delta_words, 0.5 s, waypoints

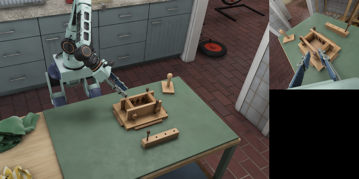R -6 871 1063, 70 72 -5, -7 0 -100, 36. Base. Camera 1017, 4 63 78, 100 -6 0

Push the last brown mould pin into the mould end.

R left 2 up 13 near 4 tipaway 0 B500500500
